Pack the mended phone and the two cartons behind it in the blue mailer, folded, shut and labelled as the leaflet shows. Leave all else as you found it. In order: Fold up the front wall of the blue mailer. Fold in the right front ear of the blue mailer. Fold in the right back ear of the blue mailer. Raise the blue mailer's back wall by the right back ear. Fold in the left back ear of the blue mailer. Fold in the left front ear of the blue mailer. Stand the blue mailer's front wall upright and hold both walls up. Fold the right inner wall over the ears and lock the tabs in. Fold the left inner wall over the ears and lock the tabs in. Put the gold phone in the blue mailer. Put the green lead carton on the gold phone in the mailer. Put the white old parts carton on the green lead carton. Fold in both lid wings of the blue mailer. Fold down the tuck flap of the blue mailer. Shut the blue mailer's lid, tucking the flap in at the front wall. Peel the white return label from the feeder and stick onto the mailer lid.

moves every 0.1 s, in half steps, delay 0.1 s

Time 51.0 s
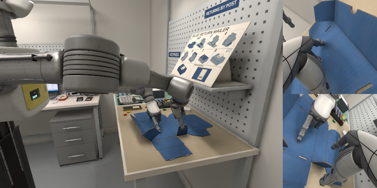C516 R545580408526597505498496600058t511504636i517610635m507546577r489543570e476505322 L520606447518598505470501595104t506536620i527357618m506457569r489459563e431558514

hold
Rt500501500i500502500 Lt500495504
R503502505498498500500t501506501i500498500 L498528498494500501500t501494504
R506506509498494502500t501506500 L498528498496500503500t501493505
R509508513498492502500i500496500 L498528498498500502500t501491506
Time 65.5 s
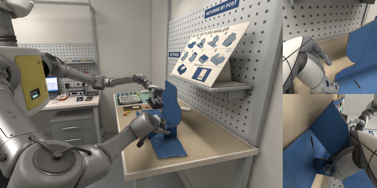C516 R532595412577558524475493597000t517543633i518556636m507549567r489547560e456552303 L533583488509578438400506494028t513482634i517423635m506453580r489457572e417556533

Rt503527487 L517528474492484510500t501496501i500505500
Rt503527487 L511536471t501496501i500505500
Rt503527487 L504540471t501496500i500505500
Rt503527487 L502542471t501494500i500505500
Rt503527487 L502532479t501494500i500505500
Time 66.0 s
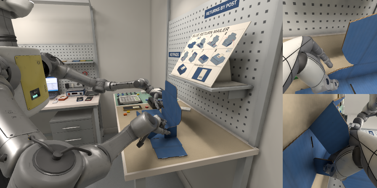C516 R532595412577558524475493597000t517543633i518556636m507549567r489547560e456552303 L536592481510576436401502487018t514476634i517431636m506453580r489457572e419561527

Rt503527487 Lt501495500i500506500
Rt503527487 Lt501495500i500506500
Rt503527487 Lt501495500i500506500
Rt503527487 Lt501495500i501506500
Rt503527487 L500500498t501495500i501506500
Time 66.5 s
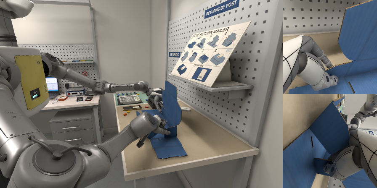C516 R532595412577558524475493597000t517543633i518556636m507549567r489547560e456552303 L536594480510576436401502487005t516467634i517440636m506453580r489457572e419562526

Rt503527487 Lt501495500i501505499
Rt503527487 Lt501495500
Rt503527487 Lt501495500
Rt503527487 Lt501495500
Rt503527487 Lt501495498i501506498m500500499r500500499
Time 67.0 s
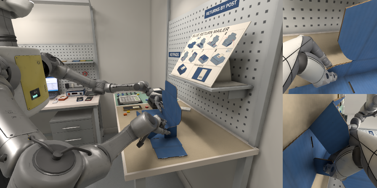C516 R532595412577558524475493597000t517543633i518556636m507549567r489547560e456552303 L536594479510576436401502487000t517461635i518444635m506453580r489457572e419562526

Rt503527487 Lt501487495i502515494m500500497r500500497
Rt503527487 Lt502480492i504522490m500500496r500500497
Rt503527487 Lt502480492i504521490r500500497
Rt503527487 Lt502479492i504521490m500500497r500500497
Rt503527487 Lt502479492m500500497r500500497
Rt503527487 Lt502479492m500500497r500500497
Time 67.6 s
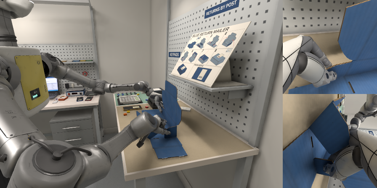C516 R532595412577558524475493597000t517543633i518556636m507549567r489547560e456552303 L537594479510576436401502487000t517460634i518446635m506453575r489456566e419562526

Rt503527487 Lt502479492m500500497r500499497
Rt503527487 Lt502480492m501500497r500499497
Rt503527487 L500500498t502480492m501500497r500499497
Rt503527487 Lt502480492m500500497
Rt503527487 Lt502480492m500499498r500499498
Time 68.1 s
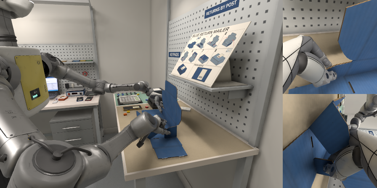C516 R532595412577558524475493597000t517543633i518556636m507549567r489547560e456552303 L536594479510576436401502487000t517459634i518446635m507453569r489455561e419562526

Rt503527487 Lt502480492m500499498r500498499
Rt503527487 Lt501480492m500499499
Rt503527487 L502498498t501480492
R499520496t503527487 L502492498t501480492
R499518496t503527487 L500486498t501480492
Rt503527487 L500484498t501480492
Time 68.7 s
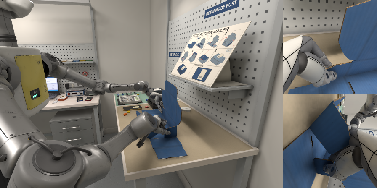C516 R532595412577558524475493597000t517543633i518555636m507549567r489547560e456552303 L537593479510576436401502487000t517459634i518446635m507452568r489453560e419562526

R497516496t503527487 L496486499t501480492
R493516493498498502500t503527487 L487492496500498502500t501480492
R488516492498496502500t503528487 L479498496500496502500t501480492
R484516489498496502500t503528487 L474498493500494500500t501480492
R482516489498496502500t503528487 L472496491t501480492
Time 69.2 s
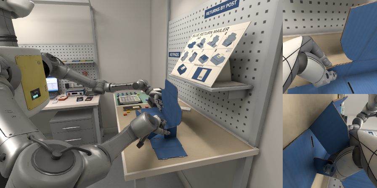C516 R531595412577559526473493596000t517543633i518555636m507549567r489547560e455550301 L534591479511577437401501485000t517459634i518446635m507452568r489453560e416563528

R482516489498496502500t503528487 L474498491500496500500t501480492
R482516489498496502500t503528487 L476498492500496500500t501480492
R482516489498496502500t503528487 L474500493500496500500t501480492
R481516487498496502500t503528487 L474498493498496500500t501480492
R481516487499496504500t503528487 L474500491498496500500t501480492e483510507
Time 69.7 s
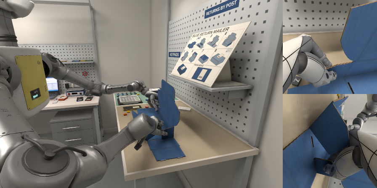C516 R527595410576558528469494595000t517543633i518555636m507549567r489547560e454548298 L528591477514577437402502480000t517459634i518446635m507452568r489453560e410567530

R484516489499496504500t503528487 L474498491500496500500t501480492
R484516489t503528487 L474500493500496500500t501480492
R484518489498498502500t503528487 L478500494t501480492
Rt503528487 L487508496500498500500t501480492
R493520495t503528487 L495512497t501480492
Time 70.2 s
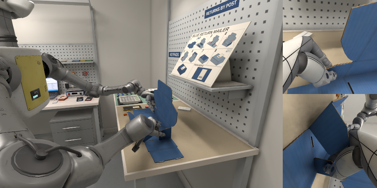C516 R524595408575559531466493594000t517543633i518555636m507549567r489547560e453546296 L522591475516576437403502477000t517459634i518446635m507452568r489453560e406570531

R495522495498500502500t503528487 L500516498t501480492
R497524495t503528487 L500514498t501480492
R497526495t503528487 L499514496t501480492
Rt503527487 L499514496t501480492
Rt503527487 Lt501480492
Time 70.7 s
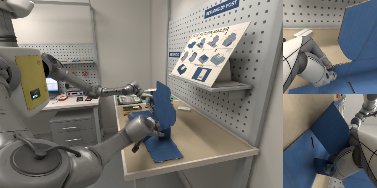C516 R524595408575558531466494594000t517543633i518556636m507549567r489547560e453547296 L521595476516576438403502477000t517459634i518446635m507452568r489453560e405572530

Rt503527487 Lt501480492
Rt503527487 Lt501480492
Rt503527487 Lt501480492
Rt503527487 L500498498t501480492
Rt503527487 Lt501480492
Rt503527487 Lt501480492
Rt503527487 Lt501480492
Rt503527487 Lt501480492
Rt503527487 Lt501480492i504522490
Rt503527487 Lt500480492
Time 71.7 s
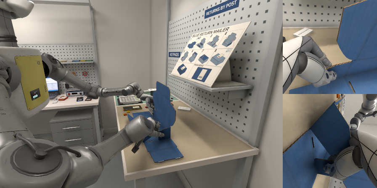C516 R524596408575559531466493594000t517543633i518556636m507549567r489547560e453546296 L521595476516576438403502477000t517459634i518446635m507452568r489453560e405572530

Rt503527487 Lt500480492
Rt503527487 Lt500483493i503518491
Rt503527487 Lt500492498i501508497
Rt503527487 Lt500499500i499499500
Rt503527487 Lt500501500i499499500
Rt503527487
Rt503527487 Li500499500
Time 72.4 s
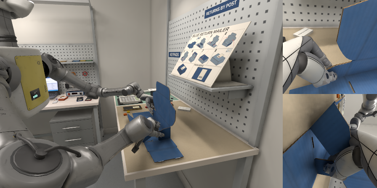C516 R524596408575559531466493594000t517543633i518556636m507549567r489547560e453546296 L521595476516576438403502477000t516462634i518444635m507452568r489453560e405572530

Rt503527487 Lt500502500i500498500
Rt503527487 Lt499506500i499492500m500500502r500501502
Rt503527487 Lt498509500i498487500m500503504r500502505
Rt503527487 Lt498510500i498486500m500501507r500501506
Rt503527487 Lt498510500i499487500m500500504r500501506
Rt503527487 Lt498510500i500488500m500500503r500501505
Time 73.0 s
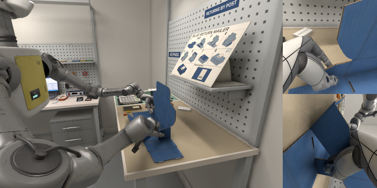C516 R524596408575559531466493594000t517543633i518556636m507549567r489547560e453547296 L521595476516576438403502477017t515474634i516428635m507453574r489455567e405572530

Rt503527487 Lm500500502r500501504
Rt503527487 Lt500503500m500500502
Rt503527487 Lm499500505
Rt503527487 Lt500499500
Rt503527487
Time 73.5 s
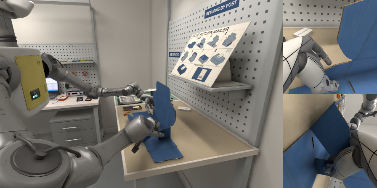C516 R524596408575559531466493594000t517543633i518556636m507549567r489547560e453547296 L521595476516576438403502477027t514480634i516420635m507454579r489456571e405572530

Rt503527487
Rt503527487
Rt503527487
Rt503527487 L500498500
Rt503527487 L501488514
Rt503527487 L500474533
Rt503527487 L501464547
Rt503527487 L500462549
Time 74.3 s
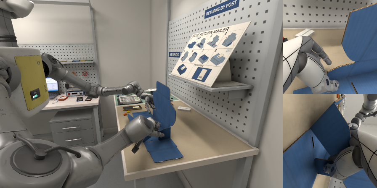C516 R524596408575559531466493594000t517543633i518556636m507549567r489547560e453547296 L521591482516576438403502477027t514479634i517420635m506454580r489456571e404568534

Rt503527487 L501472535
Rt503527487
Rt503527487
Rt503527487
Rt503527487
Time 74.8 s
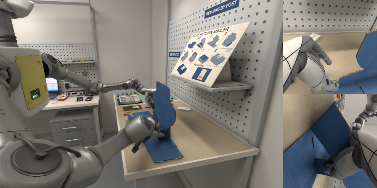C516 R524596408575559531466493594000t517543633i518556636m507549567r489547560e453547296 L522588486516576438403502477027t514479634i517420635m506454580r489456571e404565536

Rt503527487 L500498498
Rt503527487
Rt503527487
Rt503527487
Rt503527487
Rt503527487
Rt503527487
Rt503527487 Lt500498500i500498500
Rt503527487 Lt502489501i500486500m500499513r500501504
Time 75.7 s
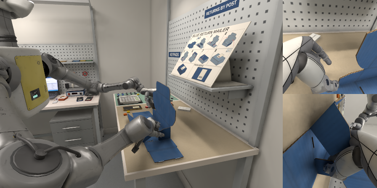C516 R524596408575559531466493594000t517543633i518556636m507549567r489547560e453547296 L522588486516576438403502477026t514478634i517418635m506454581r489456571e404565536

Rt503527487 Lt507460495i503457492m498477544r499496529
Rt503527487 Lt512437482i508443481m497423551r495458556
Rt503527487 Lt514432466i510451476m499391515r492400536
Rt503527487 Lt510456472i508474482m501415486r493397499
Rt503527487 Li505489491r497436476
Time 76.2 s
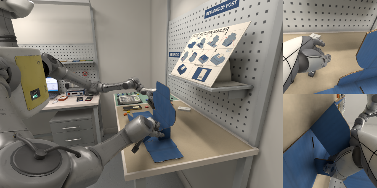C516 R524596408575559531466493594000t517543633i518556636m507549567r489547560e453547296 L522588486516576438403502477036t529402608i526353612m504348622r481365622e404565536

Rt503527487 Lt501495495r500481486
Rt503527487 Lt500501500i502505505m500518512r501502502
Rt503527487 Lt499507502i502513511m500576518r503546523
Rt503527487 Lt498512501i502524517m501610480r506598505
Rt503527487 Lt497515501i502520513m501585440r507601454
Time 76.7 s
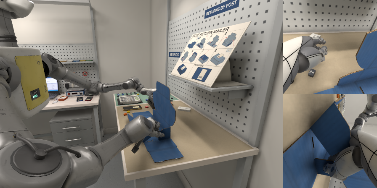C516 R524596408575559531466493594000t517543633i518556636m507549567r489547560e453547296 L521588486516576438403502477000t529403603i531363621m505423630r484402630e404565536

Rt505526488 Lt499510498m501535443r505558436
Li500510505
Lt500503498m500500494r500500488
Ri506469484 Lt499503501r500499495
L500500500502504498500t500502501i500501500m500500497r500499496
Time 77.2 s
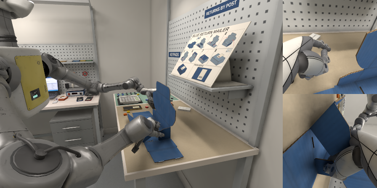C516 R524596408575559531466493594000t517543633i518556636m507549567r489547560e453547296 L521588486516576438403502477000t528413601i531381631m505457575r489460566e404565536

L501504504508516488500
Rt503527487 L500508510513524481500t500501501
Rt503527487 L501510514514528477500m501500497
Rt503527487 L500510512514528477500
Rt503527487 L500510512514528477500
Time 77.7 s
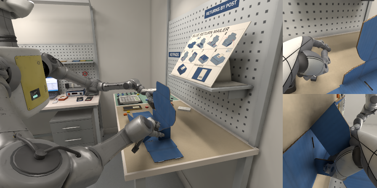C516 R524596408575559531466493594000t517543633i518556636m507549567r489547560e453547296 L522590489516580442402518497000t527414602i531381631m506457573r489459563e403562540

Rt503527487 L500510512514530477500
Rt503527487 L500510512514530477500m500500497
Rt503527487 L500510512514528479500
Rt503527487 L500510510514528479500
Rt503527487 L500510512514528477500
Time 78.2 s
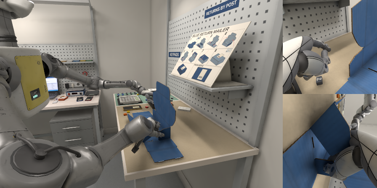C516 R524596408575559531466494594000t517543633i518556636m507549567r489547560e453547296 L522593493519583447410536525000t527414602i531381631m505457572r489459563e404557542

Rt503527487 L500510510514530477500m500500497
Rt503527487 L500510512514530477500
Rt503527487 L500510512514530477500
Rt503527487 L498512513514528479500
Rt503527487 L500510512516528478500
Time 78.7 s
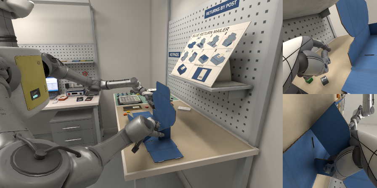C516 R524596408575559531466494594000t517543633i518556636m507549567r489547560e453547296 L522596497524585452431549553000t527414602i531381631m505457571r489459563e407560538

Rt503527487 L500510510516530478500
Rt503527487 L499514506514530477500
Rt503527487 L495516493513526481500
Rt503527487 L491516473508516488500
Rt503527487 L479514457505506495500
